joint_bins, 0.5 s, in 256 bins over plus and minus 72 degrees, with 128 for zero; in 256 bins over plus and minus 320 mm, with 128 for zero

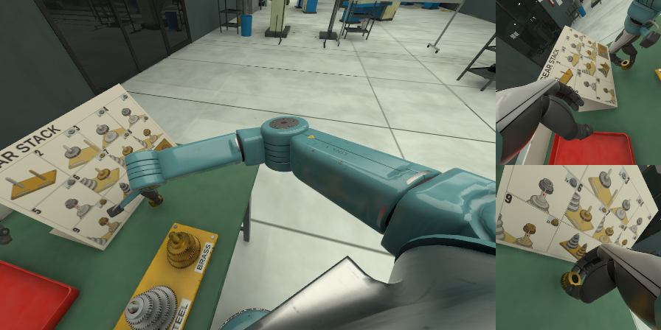R joints 83 5 -90 83 -141 71 -110, 550 68 59, 0 0 -100, 97 26 0, 23, tips 15 27 124, 24 67 125, 6 65 125. L joints 100 82 -84 134 69 -68 47, 439 298 202, -1 0 -100, -98 18 1, 41, tips 15 -19 124, 23 -74 125, 6 -75 125. Torso joints 268. Base. Camera 154 -38 522, 60 -32 -73, -48 -88 0

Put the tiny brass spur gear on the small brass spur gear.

136 137 136 167 135 157 143 21 128 128 128 128 128 128 128 129 128 128 128 128 128 128 128 128 108 128 128 128 128 128 128 128 128 128 128 128 128 128
